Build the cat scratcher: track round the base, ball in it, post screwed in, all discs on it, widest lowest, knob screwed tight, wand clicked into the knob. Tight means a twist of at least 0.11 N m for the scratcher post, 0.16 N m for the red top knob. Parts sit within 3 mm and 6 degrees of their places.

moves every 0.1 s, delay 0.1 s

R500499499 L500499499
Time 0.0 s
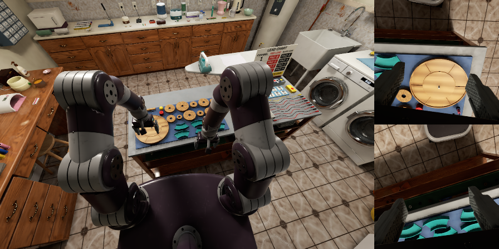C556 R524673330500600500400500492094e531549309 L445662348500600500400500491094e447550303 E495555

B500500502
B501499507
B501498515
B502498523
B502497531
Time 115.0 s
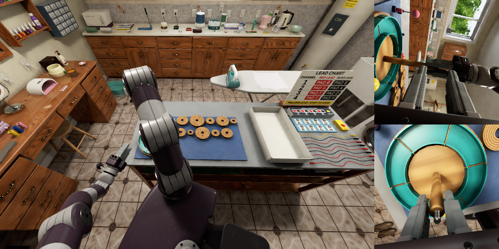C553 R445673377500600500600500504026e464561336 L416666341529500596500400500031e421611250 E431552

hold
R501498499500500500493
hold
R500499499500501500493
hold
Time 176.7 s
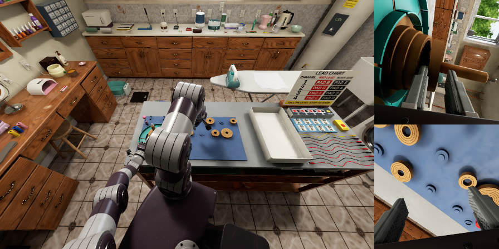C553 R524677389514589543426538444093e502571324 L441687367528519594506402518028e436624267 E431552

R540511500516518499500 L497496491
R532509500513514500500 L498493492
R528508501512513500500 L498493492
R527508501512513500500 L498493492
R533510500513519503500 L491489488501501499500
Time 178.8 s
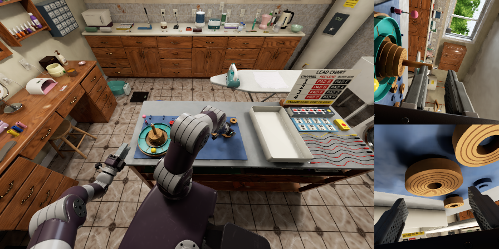C553 R575698391548574546431500572093e523599332 L415664341529500596500400500028e418606254 E431552

hold
hold
R500500499
R499502498
R499504498
R498504498
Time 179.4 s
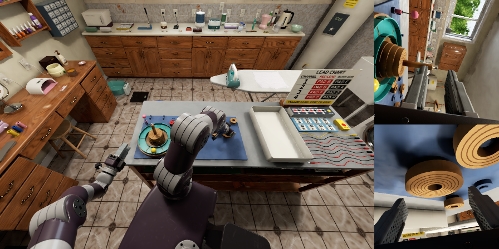C553 R575700391548574546431500572093e523600332 L415664341529500596500400500028e418606254 E431552

R498504499501500501497
R499505499
R500505498500500500500 L500499499
R500505498
R500505499
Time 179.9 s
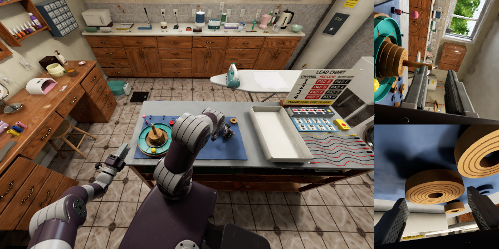C553 R575703391548574546431500572090e523602332 L415664341529500596500400500028e418606254 E431552

R500505499
R500502499
hold
hold
R499499499500500500497
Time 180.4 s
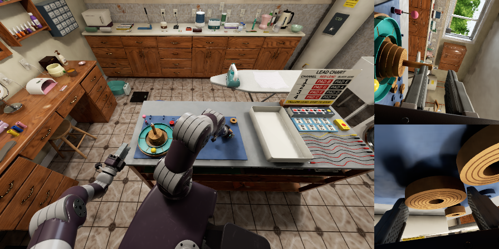C553 R575704391548574546431500572090e523604332 L415664341529500596500400500028e418606254 E431552

hold
R500499499500500500497
hold
R500499499500500500497
hold
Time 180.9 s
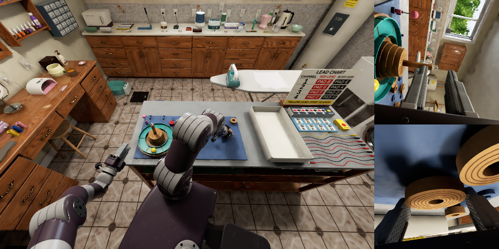C553 R575704391548575546431500572081e523604332 L415664341529500596500400500028e418606254 E431552

R500499499501500500497
hold
R500499499500500500497
hold
hold
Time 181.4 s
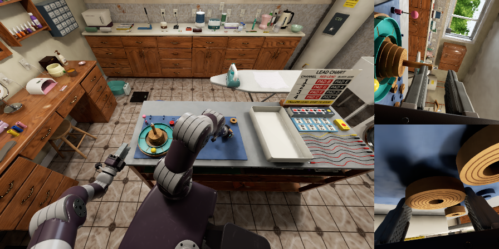C553 R575704391548574546431500572080e523604332 L415664341529500596500400500028e418606254 E431552

R499485499
R496470499500499500497
R484462498500496500500
R469462496500493499500
R453467495500490499500
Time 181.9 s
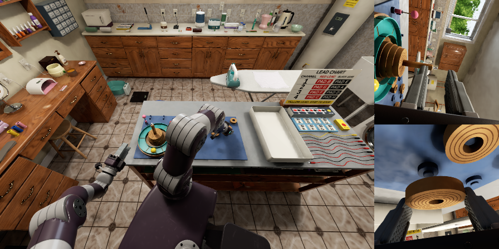C553 R568690390546574549427500568080e518591328 L415664341529500596500400500028e417606254 E431552

R442473495499487499500
R437476495499485500500e471471486 Le501500500
R435476495500484500500
R435476495500483500500
R436477494500482501500
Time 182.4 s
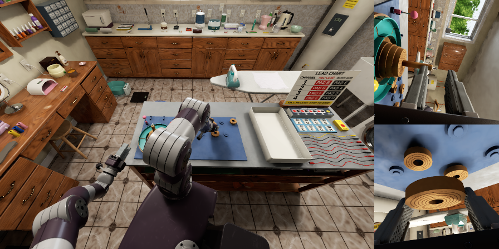C553 R535679388533574559411502546080e502577319 L415666341529500596500400500028e418608254 E431552

R436475495500482501500
R436476494500481501500
R436476494500480501500
R435476494500479501500
R433476494500478502500
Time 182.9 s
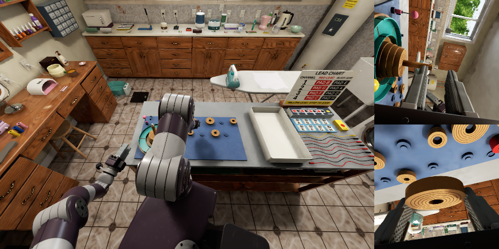C553 R501666385511574567401503514080e491563311 L415666341529500596500400500028e418608254 E431552

R432476494500477502500
R431479493500477502500
R431483492500477502500
R433489491500477502500
R435494491499478501500
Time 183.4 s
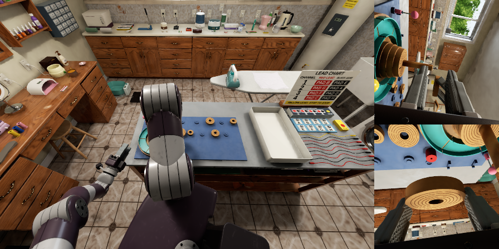C553 R465657382483574565403501474080e483555307 L415666341529500596500400500028e418608254 E431552

R441498492499481501500
R451502493500484502500
R469509495500490502500
R486515496500495501500
R496511497
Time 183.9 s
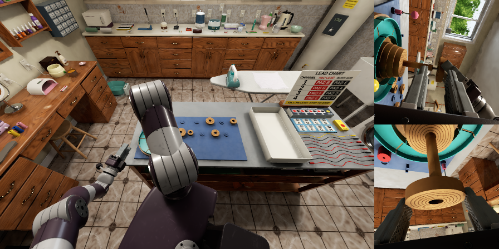C553 R444660379469575559412500453080e477558312 L415666341529500596500400500028e418608254 E431552

hold
hold
hold
R501501498
R501503498
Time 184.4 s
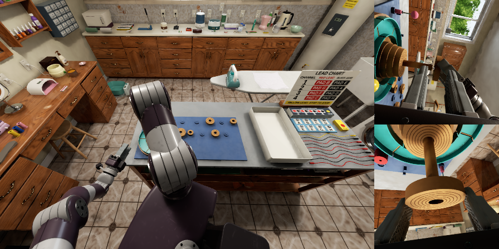C553 R444662379468574559412500452080e477559313 L415666341529500596500400500028e418608254 E431552

R501503498
R501503499
R500503499
R500506498
R501517498
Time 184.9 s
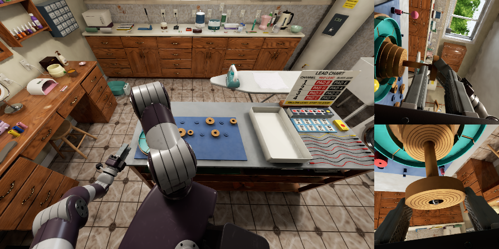C553 R444665379468574559412500452080e476560314 L415666341529500596500400500028e418608254 E431552

R501528498
R500531499
R500529499
R501526498
R501522498
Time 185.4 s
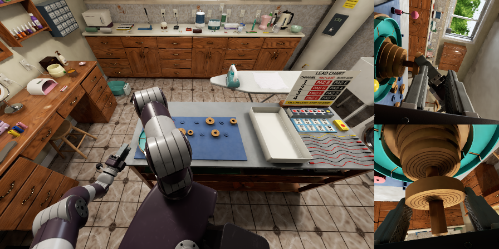C553 R444681379468574559412500452080e472572323 L415666341529500596500400500028e418608254 E431552

R500517498
R500512498
R501506498
hold
hold
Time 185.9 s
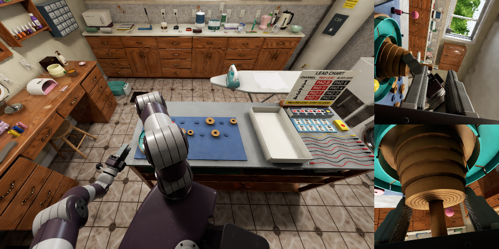C553 R444687378468574559412500452080e471577326 L415666341529500596500400500028e418608254 E431552

R500499499
hold
R500499499500500500514
hold
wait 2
R501496499
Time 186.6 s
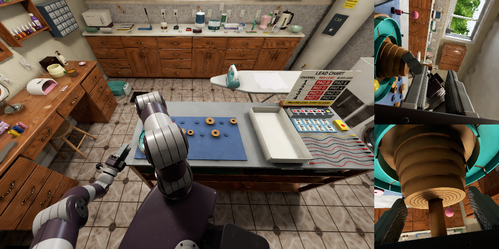C553 R444687379468574559412500452094e471577326 L415666341529500596500400500028e418608254 E431552

R501485499
R501473498
R500462498499496500500
R499453498499492500497
R499446498498488499500
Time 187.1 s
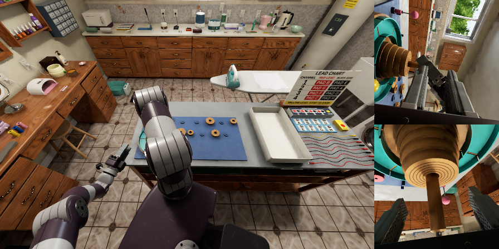C553 R444671378465575556415500447091e475564319 L415666341529500596500400500028e418608254 E431552

R504445499497484498497
R523463507497482498500
R542488515497481498497
R549512517497480497500
R548528515497479497500
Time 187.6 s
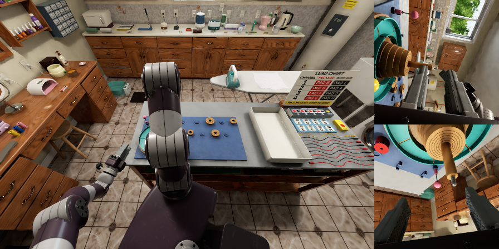C553 R458658384452579539437500423085e487552327 L415666341529500596500400500028e418608254 E431552

R541541511498479497500
R535549508498480497500
R530552507499481496500
R528551507500483496500
R526547506500486497500
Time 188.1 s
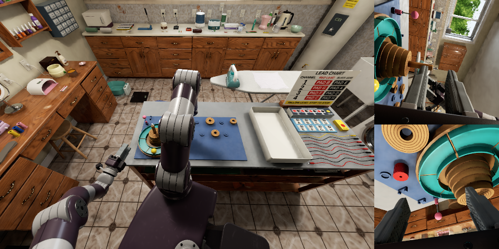C553 R478686389446583515472499404085e502573348 L415666341529500596500400500028e418608254 E431552

R523542506500488497500
R519534505500491497500
R515526503500494498500
R509514502
R503505500
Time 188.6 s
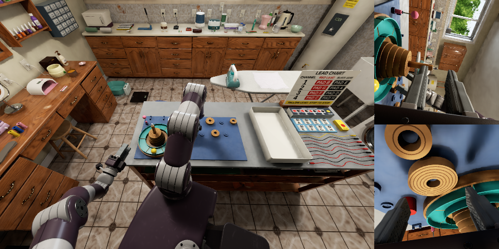C553 R485700392447584508484499401085e508590355 L415666340529500596500400500028e418608253 E431552

hold
hold
hold
R500501499
R500503498
R500505498501499500500
